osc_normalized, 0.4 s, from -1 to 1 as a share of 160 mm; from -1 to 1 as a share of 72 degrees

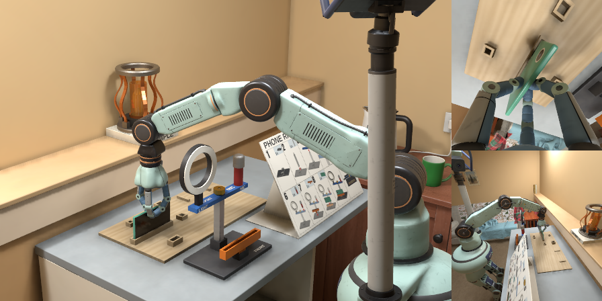R 631 154 941, 0 0 -100, -100 0 0, 5, tips 0 -13 146, 7 6 143, -6 6 144. Base. Camera -494 1313 1719, 56 -75 -34, -80 -60 1

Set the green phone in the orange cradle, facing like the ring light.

[0.003, 0.000, 0.086, 0.000, 0.000, 0.000, 1.00, 0.000, 0.000, 0.000, -0.030, 0.022, -0.013, 0.025, 0.016, -0.013, 0.000, 0.000, 0.000]
